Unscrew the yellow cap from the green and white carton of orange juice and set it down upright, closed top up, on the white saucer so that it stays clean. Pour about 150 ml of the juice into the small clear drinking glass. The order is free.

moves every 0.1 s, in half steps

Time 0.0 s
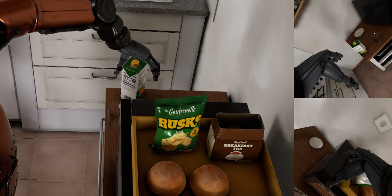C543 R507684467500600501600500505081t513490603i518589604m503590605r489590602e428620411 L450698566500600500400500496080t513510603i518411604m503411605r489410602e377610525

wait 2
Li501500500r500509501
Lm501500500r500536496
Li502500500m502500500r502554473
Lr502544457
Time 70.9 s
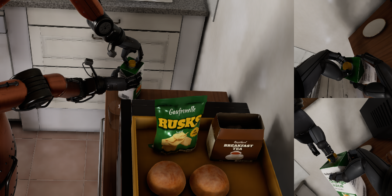C543 R505750546551506586586496449058t516503605i516574605m503574605r491573602e437704465 L505740549504600508407506465018t515477604i523445605m508447604r492466551e436636521

Lt503462480i494520492m497518491r500500498
Lt504465482r500499498
Lt505466483i496520492m497517492r500499498
Lt505467484
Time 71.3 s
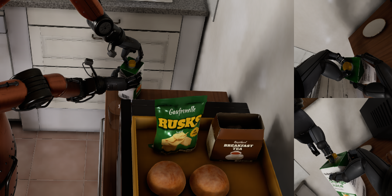C543 R505750546551506586586496449058t516503605i516574605m503574605r491573602e437704465 L506740549504600508407507465018t512477604i520445605m508447604r491465549e436636521

L500500500t506467484i497519493m496516492r500499499
Lm495516492r500499499
hold
L501500498i498521492m500513494r500499499
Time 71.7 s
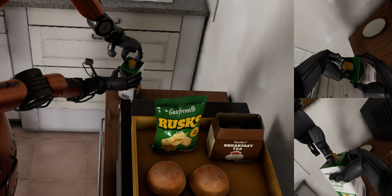C543 R505750546551506586586497450058t516503605i516574605m503574605r491573602e437704465 L506740549504600508407506465017t513476604i519444606m504450604r491464547e436636521

Lt504471488i499518494m500510496
Lt502487496i500508498m500504498
Lt500501500i499499500m499500500r500501501
Lt500503500i499497500m500498500
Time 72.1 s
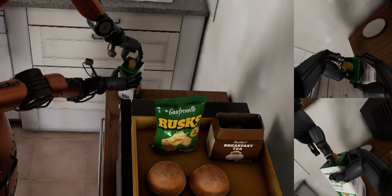C543 R505750546551506586586497450058t516503605i516574605m502574605r491573602e437704464 L506740549504600508407506465019t513478604i520443606m504448605r491464547e436636521

Lt500504500i499495500m500497500
Lt500507500i500492500m500491500r500501503
Lt500507500i500495500m500490500r500501505
Lt500504500i500499499m501493500
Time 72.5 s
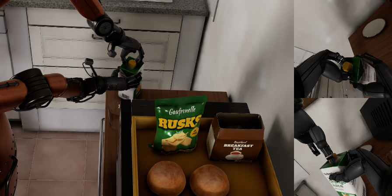C543 R505750546551506586586497450058t516503605i516574605m502574605r491573602e437704465 L506741549504600508407506465034t513484604i519436606m504440605r492466550e436636521

Lt500501500r500501504
L500500496504500497500t500499500m501500500r500500503
L499500493510500494500i501500500
L499500493t500499500
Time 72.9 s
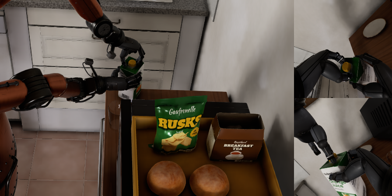C543 R505750546551506586586496450058t516503605i516574605m502574605r491573602e437704465 L506740548506599511407510465035t512485604i519437605m506437605r492466554e436636519

L500500496504500497500t501499500r500500501
Lt501499500
hold
Lt501499500
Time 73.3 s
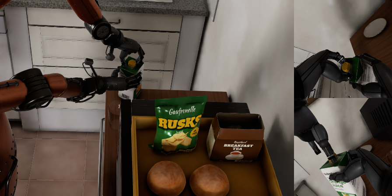C543 R505750546551506586586496450058t516503605i516574605m502574605r491573602e437704465 L505740548507599512407511465034t512484604i520437605m506437605r492466555e437635518

hold
Lt501496500i500503500m500503500
Li500504500
L500502500t501485497i499507499m499506499r500500499
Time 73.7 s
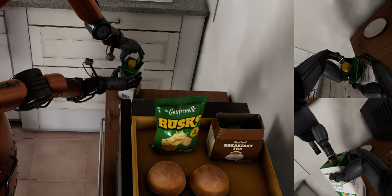C543 R505750546551506586586497450058t516503605i516574605m502574605r491573602e437704465 L505740548507599512407511465030t512483604i520439605m506439605r492466555e437635518

Lt503470490i498514496m499513495r500500497
Rt497548486 Lt505460480i498520493m499519492
L502502501t505466482i498519493
Lt505466482i497521493m500519492r500500498
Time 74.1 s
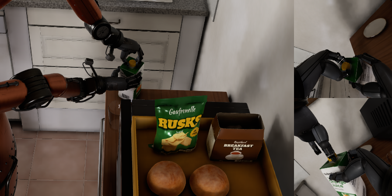C543 R505750546551506586586497450058t516503605i516574605m502574605r491573602e437704465 L505741548507599512407511465018t513474603i521443604m505443604r492466553e437636518

Li496521492m500519492r500500498
Lt504466481r500500498
Lr500500498
hold
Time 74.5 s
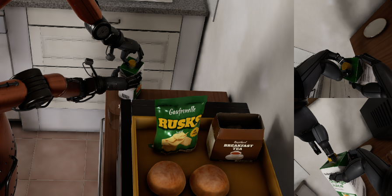C543 R505750546551506586586497450058t516503605i516574605m502574605r491573602e436704465 L505741548507599512407511465018t513474603i518443605m506443604r492466550e437636518

Lt504467482i499519493m499517492r500499498
L500502500501488498500
L500504500500474496500t503468484m499517493r500499498
L499504497501468494500i498518494
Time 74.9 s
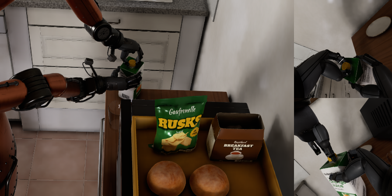C543 R505750546550506586586496450058t516503605i516574605m502574605r491573602e436704465 L505740548508599513410513457018t512475603i520444605m506443604r492465548e439636513

L498504499504466493500t505469485m498517493r500499499
L499504502503476495500i498516494r500499499
Lt508471487i497515495m498517493
Lt509472488i497514495m499516493
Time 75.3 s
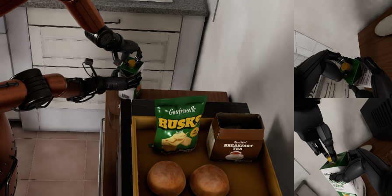C543 R505750546550506586587496450058t515503604i516574605m503574605r491574602e436704465 L505740547509598515419516444018t508474603i521445605m505442605r491464547e442637504

Lt509473488
Lt510471487i498515495m500517493
L499504502501486498500t511465481i497518493m500520490
L496504503503474495500t512463479i497521492m500523489
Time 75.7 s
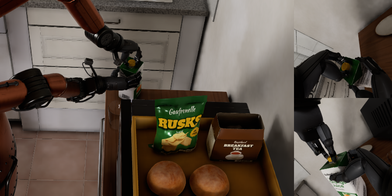C543 R505750547550507586587496450059t515503604i517574605m503574605r491574602e436704465 L505740548509598516421517441017t508474603i521445605m504442605r491464547e442638501

L497504501505478496500t512462479i496522492
Rt500548487i501475497r500495499 Lt513462479
L498504504500496500500
hold
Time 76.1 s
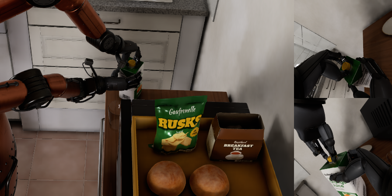C543 R505750546550506586587496450059t515503604i518574605m503574605r491574602e436704465 L505740548509598518427519434016t508473603i524446605m506443605r491464547e444640495

Lt514463478i493522490m499524488
hold
L497506501501488498500
L496506503503474495500t515463478m502521489
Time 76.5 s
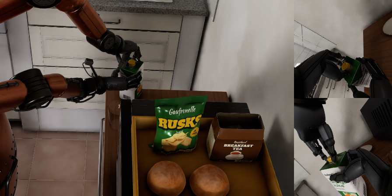C543 R505750546550507586587496450059t514503604i518574605m503574605r491575602e436704465 L505740548509598518429519432015t507473603i522445605m502444605r491464547e445641493

Rt502548486r499493500 L496504503503476495500
hold
hold
Lt519463478i495523490
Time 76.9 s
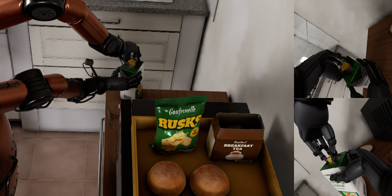C543 R505750546550506587587496450059t514503604i519574605m503574605r490575602e437704464 L505740547510597520436522426015t506473603i522445605m501444605r491464547e446644485

Rt504548486i498475496 L495506504500496500500
L495506502499486497500
L494506504498476495500
L494506504498480495500t520463478i495524489
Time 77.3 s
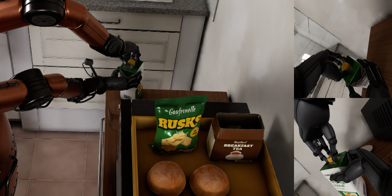C543 R505749546549506587587495451059t514503604i518574605m503574605r490575602e437704464 L505740547510597520442522422015t506473603i522446605m501444605r491464547e447647480

hold
Rt505548487
Lt519463478i495526488m503517491
L495508504500496500500
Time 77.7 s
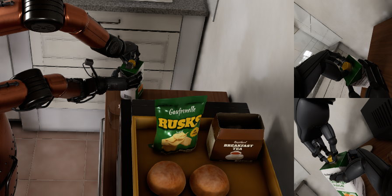C543 R506750546550506586587495450059t515503605i517574605m503574605r490575602e437704464 L505740548511597520445523420015t508473603i522444606m503447604r491464547e447649478

L490510506500490500500t518464479m501516492
Rt503546488 L491510504500484500500t516464479i494526488m497515492
Rt502544488i500475497 L496508503501486498500t513466482i494525489m497509495
Rt502544489i500476497m500486497r501494500 Lt512471484i495525490m500496503
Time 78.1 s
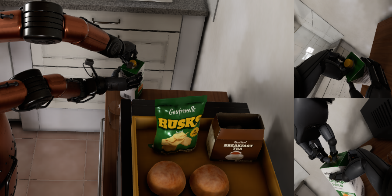C543 R506750546550506586586496450058t517504605i517575605m503575605r490574602e436705465 L503740548510597521451523416006t518470602i520442606m504461597r491464547e448655470

Rt501542490m500486498 Lt508476488i497525490m500498503
Rt499542490 Lt507477489i494526489m500499501
Lt506480491i494522491
Rt498540491 L506506496t501491497i493511497
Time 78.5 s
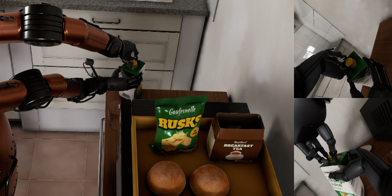C543 R506750546551507586586496449058t519505605i517576605m502575605r490574602e436705465 L503740549510597521452523415008t520471603i526443605m504458600r491464547e448655470

L509502496t499499500i497499501m500498501
L510492498t501502500i501497500m500496501
Rt496541490 L508482497t502503499i501495499m500494501
Rt496544488i500473497m501485497 L506472496t500510500i500490499m500485503r500501503
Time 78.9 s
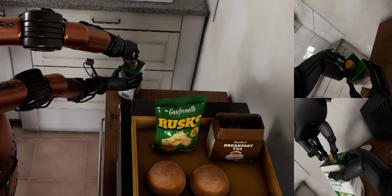C543 R506750546551507586586497449058t520504605i517576605m502575605r490574602e437704464 L505738548510597521452523415016t516476604i522440606m504455601r491464547e448657467

Rt496547486i500471496m501484497r501494499 L504470497t498511501i499494500m501485504r500501504
L500480500t497510501i498499500m501487503r500501504
Rt496547486r501493499 Lt497504501i498503500m501493502r500501505
Lt498500500m500496501r500501504
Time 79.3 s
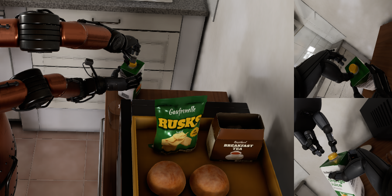C543 R505750546551507586586496450058t519504605i516575605m502574605r490573602e437704464 L505734548510597521452523415037t514487604i521435605m505439605r492465551e447657465

Lr500501504
Rt495547486
Lt499501500i500498500m500499500
Lt499508501i499490501m500493501r500501508
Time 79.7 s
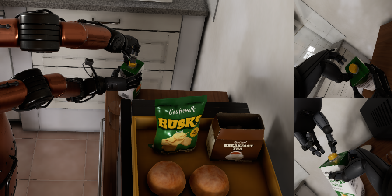C543 R505750546551507586586497450058t519504605i516575605m502574605r490573602e437704465 L505734548510597521452523415036t513486604i520436605m505437605r492466555e447657465

Rt494547486 Lt499517501i498484501m499484501r499494530
Lt500522499i498479499m499478500r498473544
Lt500518498i498486498m498480499r498450537
Li499491498m499488499r499453518
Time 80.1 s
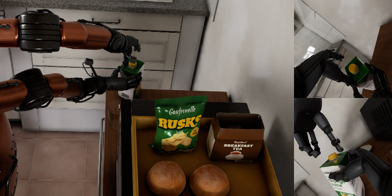C543 R505750546551507586586497450058t518504605i516575605m502574605r490574602e437704465 L505734548510597521452523415079t512507604i518415605m504415606r490443600e447657465

Lr500468503
Lr500485498
Rt494547486
Rt493545488i501474497m501485497
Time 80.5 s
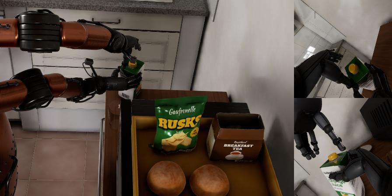C543 R505750546551507586586497450058t518504605i516575605m502574605r490574602e437704465 L505734548510597521452523415080t512511603i518411604m503410605r489411602e447657465

Rt492543488i501475497m501486497r501494500 Lr500499500
Rt493542489 Le500490509
Rt493542490i500476498
Rt495546487i500475497m501486497 Le499486511
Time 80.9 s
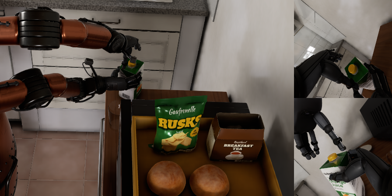C543 R505750546550507586586497450059t516503605i517575605m503574605r491574602e437704465 L505734548510597521452523415080t512511603i518411604m503410605r489410602e446656466

Rt496548487i500474497
Rt496549486m501485497 Le498490508
L501500498499498502500t500485502i500509501m500509500r500510500
L503500499497492501500t500483502i500512501m500512500r500512500
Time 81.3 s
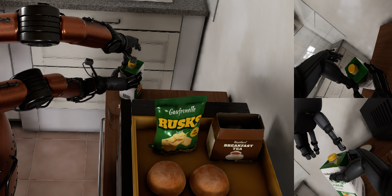C543 R505750546551507586586497450059t515503605i518575605m503574605r491574602e437704464 L505734548509597521453523415080t512508604i518413605m503412605r489412602e446654467

L503500499497486501500t500485501i500513501m500512500r500512500e505528482
L505502498497476501500t500490500i500511500m500512500r500512500
Rt498548486m500485497 L505502498495470502500t500490500i500511500m500512500r500512500
L506502496495468502500t500496500i500510500m500511500r500511500
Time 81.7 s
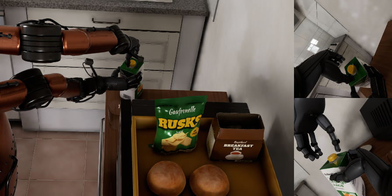C543 R505750546551506586586497450059t514503605i518574605m504574605r491575602e437704465 L506734547506598519467520408049t512491605i518430606m503429605r490429602e448664462

L505502498495468502500t500497500i500504500m500505500r500505500
L505502498495468502500t500498500i500503500m500504500r500503500
Rt500548486 L504502497496470500500t500497500
L504502497496478500500t501495499i500505499m500503499e507512513
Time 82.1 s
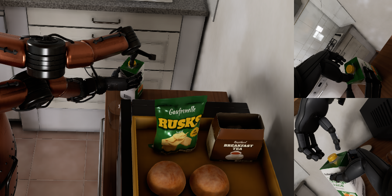C543 R506750546551506586586497449059t514503605i518575605m503575605r491575602e437704464 L507735547501599516490516402039t512487605i518435606m503435605r490435602e450674462

L500502500497486501500t500498500i500501500m500501500r500501500
hold
Lt500501500m500499500
hold
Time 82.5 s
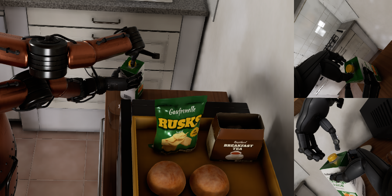C543 R506750546551507586586496449059t514503605i518575605m503575605r491575602e437704464 L507735547500599515496515401036t513485605i518436606m503436605r490435602e451674463

L500498500
Rt501548486i499473496
hold
hold
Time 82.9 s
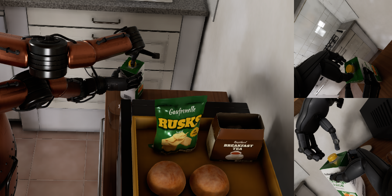C543 R506750546551507586586496449059t515503605i518575605m503575605r491575602e437704464 L507735547500599515496515401037t513486605i518436606m503436605r490435602e451674463

L500506500497500496500
L499512502496500495500
Rt502548486 L498516504496500495500
L498518504496500494500
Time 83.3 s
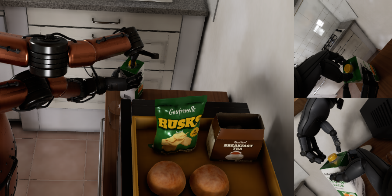C543 R506750546551507586586496449059t515503605i518575605m503575605r491575602e437704464 L507737547502599513496513401037t513486605i518436606m503436605r490435602e451674464

L499516502
L497510501
L500504500
hold
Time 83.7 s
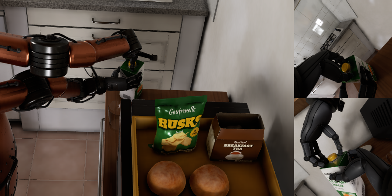C543 R506750546551507586586496449058t516503605i518575605m503574605r491574602e437704464 L507740547504599512496512401037t513486605i518436606m503436605r490435602e451674464

hold
hold
hold
hold
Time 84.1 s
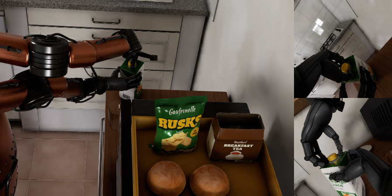C543 R505750546551507586586496450058t516503605i518575605m503574605r491574602e437704464 L507740547504599512496512401037t513486605i518436606m503436605r490435602e451674464

L498498499
hold
hold
hold
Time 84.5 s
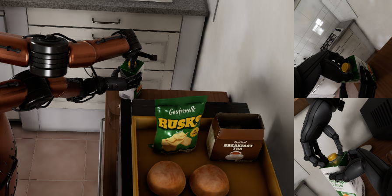C543 R505750546551507586586496450058t517503605i517575605m503574605r491574602e437704464 L507740547504599512496512401037t513486605i518436606m503436605r490435602e451674464

hold
hold
hold
hold
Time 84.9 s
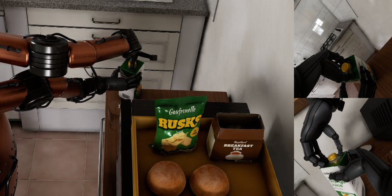C543 R505750546551507586586496450058t517503605i517575605m503574605r491574602e437704464 L507740547504599512496512401037t513486605i518436606m503436605r490435602e451674464

hold
hold
hold
hold
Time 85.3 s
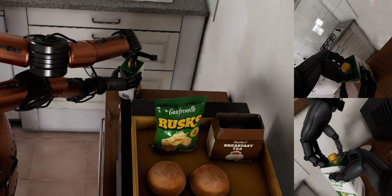C543 R505750546551507586586496450058t518503605i517575605m503574605r491574602e437704464 L507740547504599512496512401037t513486605i518436606m503436605r490435602e451674464

hold
hold
hold
hold
